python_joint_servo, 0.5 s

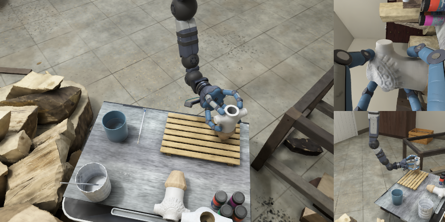R joints -15 -16 51 0 67 -135, 303 80 154, 94 25 21, -3 72 -69, 80, tips 0 -46 146, 53 0 146, 0 50 146, -45 0 146. Torso joints 25. Base. Camera 745 -207 815, -59 10 -80, 15 99 1
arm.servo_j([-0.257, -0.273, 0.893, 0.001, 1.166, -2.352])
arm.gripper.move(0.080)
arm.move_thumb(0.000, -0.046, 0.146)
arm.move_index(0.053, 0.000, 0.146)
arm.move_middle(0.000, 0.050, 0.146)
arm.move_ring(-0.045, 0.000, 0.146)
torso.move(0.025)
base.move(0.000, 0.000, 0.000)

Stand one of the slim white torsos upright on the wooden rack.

arm.servo_j([-0.280, -0.247, 0.823, 0.031, 1.195, -2.319])
arm.gripper.move(0.065)
arm.move_thumb(0.000, -0.035, 0.144)
arm.move_index(0.023, 0.013, 0.138)
arm.move_middle(0.012, 0.023, 0.139)
arm.move_ring(-0.029, -0.002, 0.143)
